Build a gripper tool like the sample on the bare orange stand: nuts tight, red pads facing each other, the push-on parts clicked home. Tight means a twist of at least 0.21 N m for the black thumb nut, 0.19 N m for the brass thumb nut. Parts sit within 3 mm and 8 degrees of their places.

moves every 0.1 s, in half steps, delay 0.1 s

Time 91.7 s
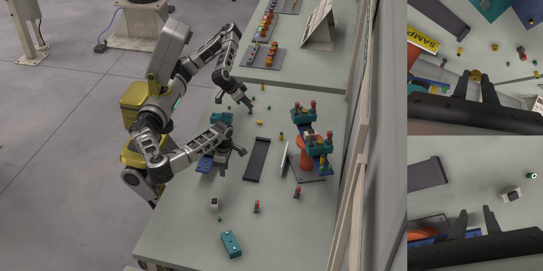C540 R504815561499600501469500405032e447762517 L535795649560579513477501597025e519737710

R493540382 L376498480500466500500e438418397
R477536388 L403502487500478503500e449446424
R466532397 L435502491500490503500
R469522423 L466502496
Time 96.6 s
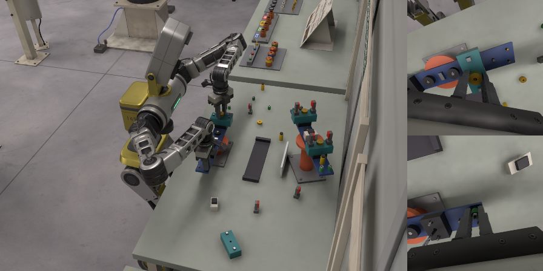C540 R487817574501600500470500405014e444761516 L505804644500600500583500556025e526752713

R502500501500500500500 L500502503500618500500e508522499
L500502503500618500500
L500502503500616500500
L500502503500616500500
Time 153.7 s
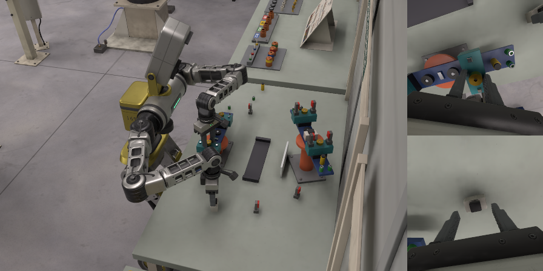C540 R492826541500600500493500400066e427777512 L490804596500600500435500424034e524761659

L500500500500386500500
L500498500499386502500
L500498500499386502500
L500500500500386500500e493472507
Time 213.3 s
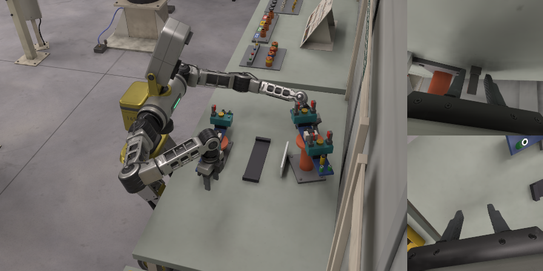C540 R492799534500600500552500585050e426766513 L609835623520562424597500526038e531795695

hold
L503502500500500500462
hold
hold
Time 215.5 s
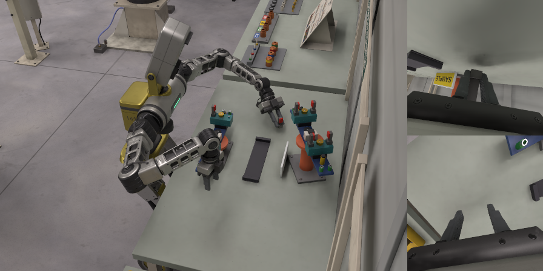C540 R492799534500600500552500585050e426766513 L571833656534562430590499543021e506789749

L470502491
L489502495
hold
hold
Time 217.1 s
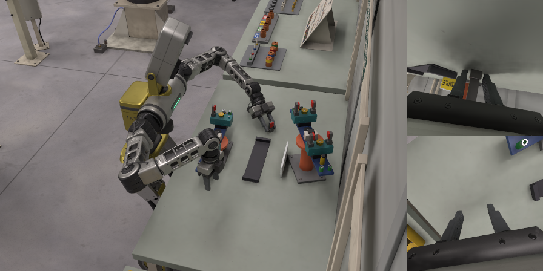C540 R492799534500600500552500585050e426766513 L563837654535561429589501545030e504789751

hold
L500490500
L500470500
L500448500502500501500
L499430502508500503500
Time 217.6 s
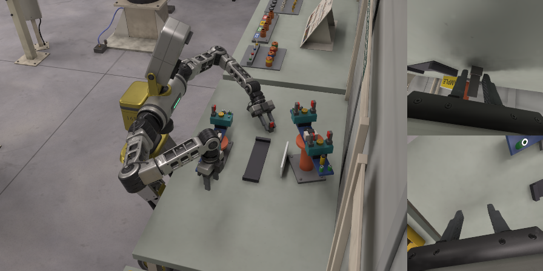C540 R492799534500600500552500585050e426766513 L563834654535561429589501545030e503788751

L494436508523500512508
L489460519547500524500
L486484527556500528500
L487500528548500522500
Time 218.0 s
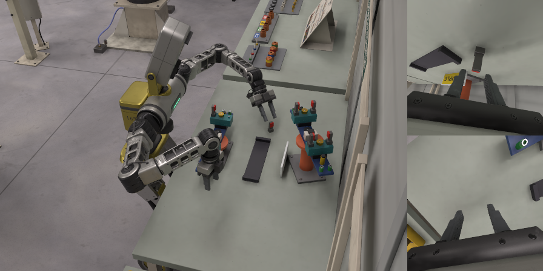C540 R492799534500600500552500585050e426766513 L562822656528577442589501545038e507784748

L490508520531500515500
L496506509514500508500
hold
hold
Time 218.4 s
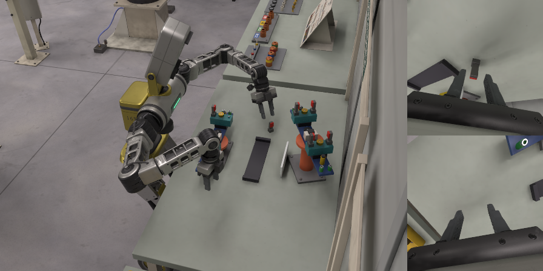C540 R492799534500600500552500585050e426766513 L560822660518591463589500545038e514782742

L504526491
L510552480500498500500
L513564475
L514562478e514516480
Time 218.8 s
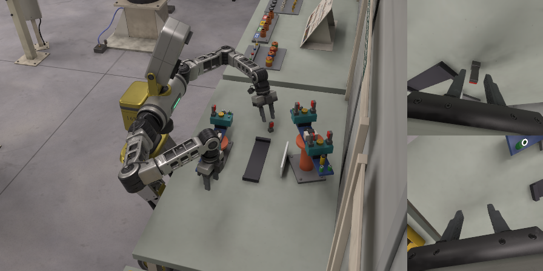C540 R492799534500600500552500585050e426766513 L561828658518591464589500545038e515784741

L510544483
L505524489
hold
L500502500500500500462
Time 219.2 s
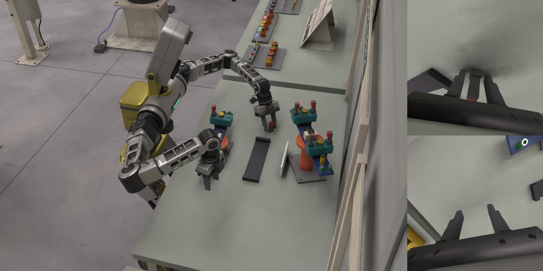C540 R492799534500600500552500585050e426766513 L563837654518591464589500546038e518787737

L500500500
hold
hold
hold
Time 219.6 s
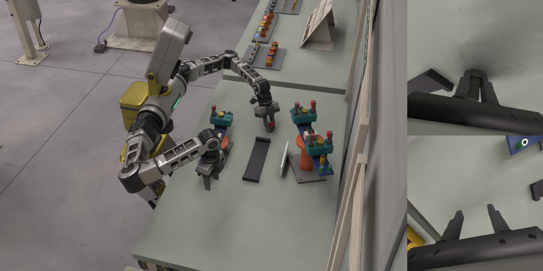C540 R492799534500600500552500585050e426766513 L563838654518591464589500546021e518787737

hold
L500496500
L500482500
L498462499500506500500
L488438496500530500500
L479420492500556500500
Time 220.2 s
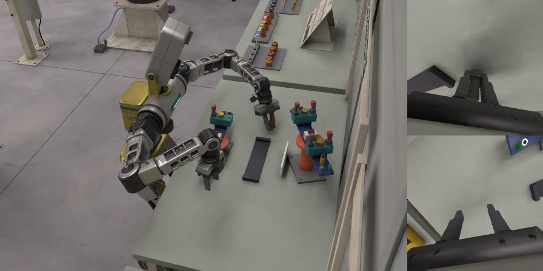C540 R492799534500600500552500585050e426766513 L563834654518591463590500544021e518785737

L467420488500574500500
L454428485500584500500
L447436484500588500500
L442442485500590500500
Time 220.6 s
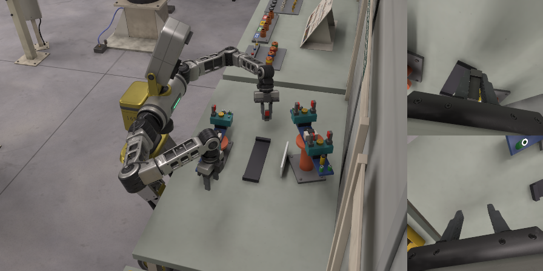C540 R492799534500600500552500585050e426766513 L556817652497591459600500493021e520781734

L436448483500590500500
L431454483500590500500e527480453
L430460484502590501500e527480448
Re502498501 L428466483502590501500e523472447
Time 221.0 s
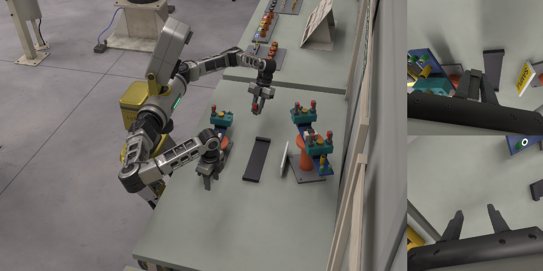C540 R492799534500600500552500585050e426765513 L542805648472591470572499431021e525777726

L427470482500588500500e517452453
L426474484500588500500e510434455
L427482485500586500500e507436449
L433490484499576502500e504444446
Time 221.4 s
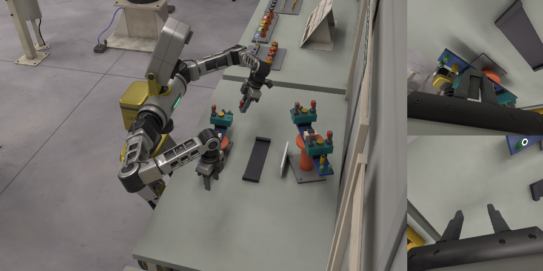C540 R492799534500600500552500585050e426765513 L526798645460592495512500401021e529767715

L446496486500552503500e502466462
L461500489500528500500e503486472
L480502493e501496488
hold
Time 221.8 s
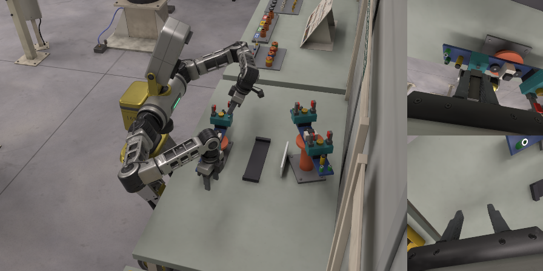C540 R492799534500600500552500585050e426765513 L513797642461591513470501404021e530759706

L500500500
hold
L500502500
L501510498
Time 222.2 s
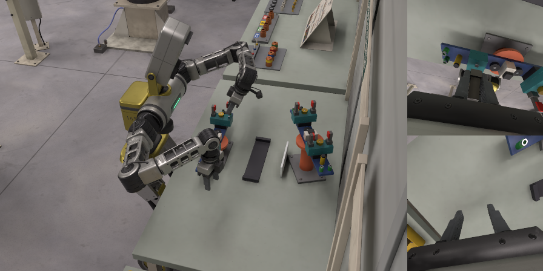C540 R492799534500600500552500585050e426765513 L513797642461591512470500405021e530759706

L501518498
L500522500
L500520500
L500514500
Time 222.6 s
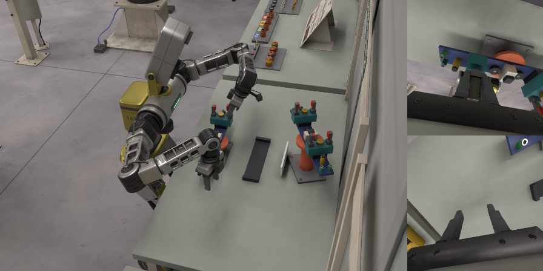C540 R492799534500600500552500585050e426765513 L513801641461591512470500405021e530761706

L500510500
hold
hold
hold
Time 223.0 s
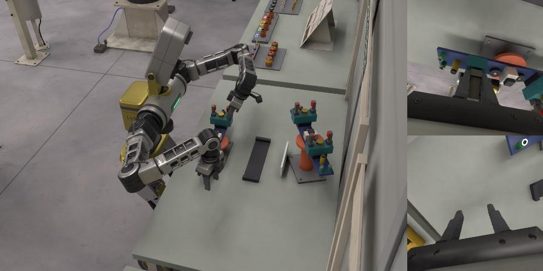C540 R492799534500600500552500585050e426765513 L513803641461591512470500405021e531762706

L501508498
L501518498
L502520501
L502524501
L503524500
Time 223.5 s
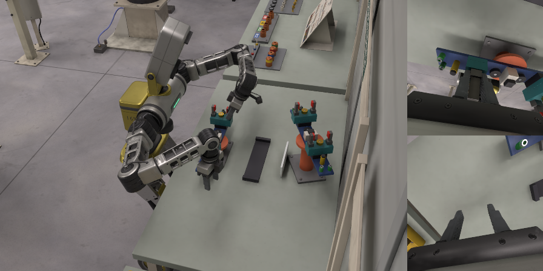C540 R492799534500600500552500585050e426765513 L512804641461591512470500405021e531763706

L503522500
L503512500
L503504500
L503500500
L503500500501498498510
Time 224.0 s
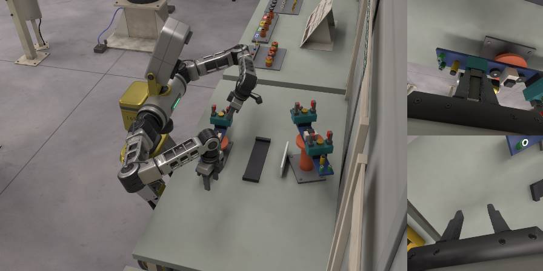C540 R492800534500600500552500585050e426765513 L512804641461591512470500405021e531763706

L503500500501498498509
hold
hold
L500496500
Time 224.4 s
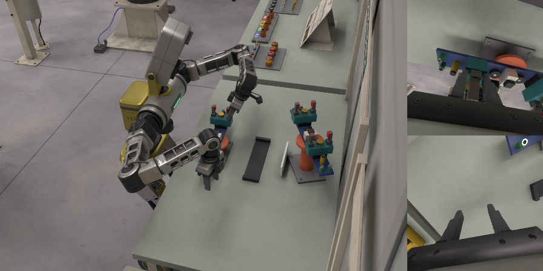C540 R492799534500600500552500585050e426765513 L513804641461591512471500404030e531763706

L500484500
L500466500
L500442500e492462497
L502426504498500499500e483440503
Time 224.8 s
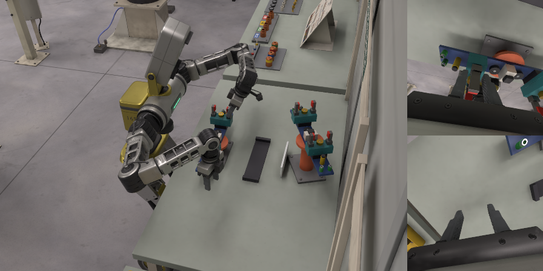C540 R492799534500600500552500585050e426765513 L513796641461591512471501404030e530758705

L515440528498498496500e480454528
L530468558497496493500e475472556
L545496581496492485500e468486583
L553514594495488479500e463504596
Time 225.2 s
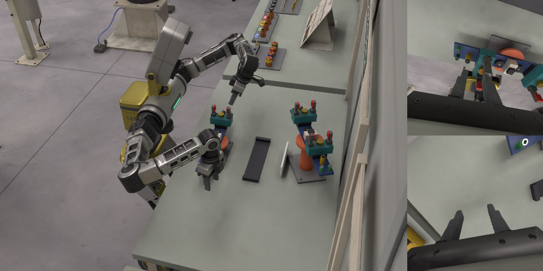C540 R492800534500600500552500585050e426765513 L518788650466593510473500404030e526751712

L558524601495488477500
L559528599496488475540
L558530598497486476540
L558530598497486476540
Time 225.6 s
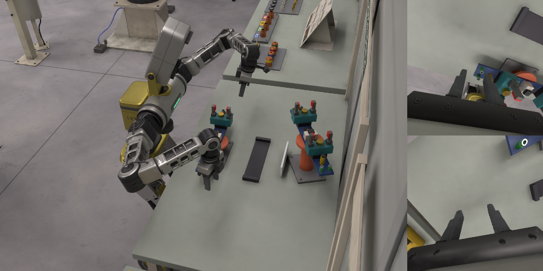C540 R492799534500600500552500585050e426765513 L532794675484599502484500401066e515758738

L556528597497488476540
L552524589498490479540
L537516566500492486500
L523508541
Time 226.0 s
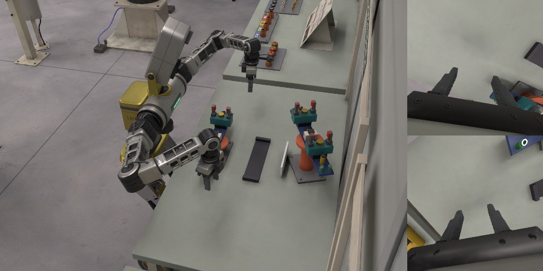C540 R492799534500600500552500585050e426765513 L542799692498600500492499400075e506765749

L512504518
L504502505501500498500
hold
hold
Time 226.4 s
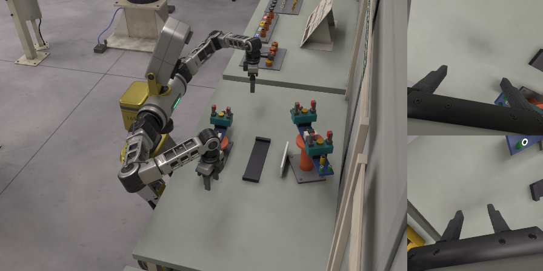C540 R492799534500600500552500585050e426765513 L544800696500600500492500400110e503766751

hold
hold
hold
hold
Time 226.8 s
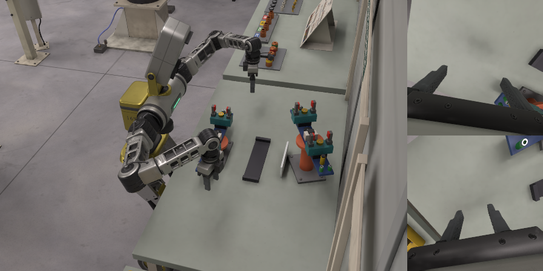C540 R492799534500600500552500585050e426765513 L544800696500600500493501400110e503766751

hold
hold
hold
hold
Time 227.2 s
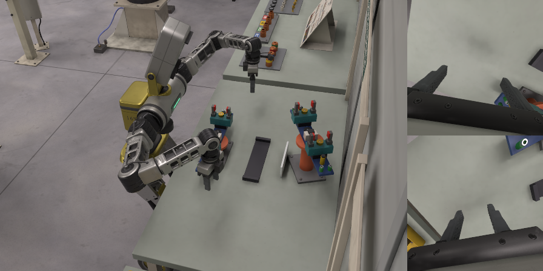C540 R492799534500600500552500585050e426765513 L544800696500600501493501400110e503766751

done
